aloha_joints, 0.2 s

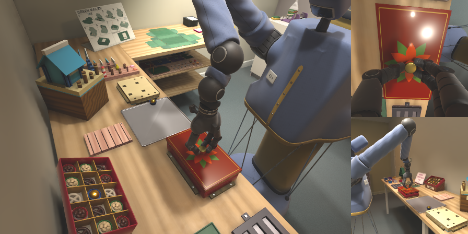R joints 130 3 -116 113 -52 29 7, 577 156 92, -3 0 -100, -97 -23 3, 19, tips 0 -21 176, 15 20 178, -15 20 178. Torso joints 499. Base. Camera 855 598 674, -26 -71 -65, -95 31 5
[2.267, 0.050, -2.030, 1.978, -0.906, 0.506, 0.130, 0.12, 0.000, -0.021, 0.176, 0.015, 0.020, 0.178, -0.015, 0.020, 0.178, 0.499, 0.000, 0.000, 0.000]

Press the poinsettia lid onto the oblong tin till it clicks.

[2.259, 0.049, -2.034, 1.979, -0.905, 0.496, 0.130, 0.03, 0.000, 0.000, 0.166, 0.015, 0.003, 0.172, -0.015, 0.003, 0.172, 0.499, 0.000, 0.000, 0.000]
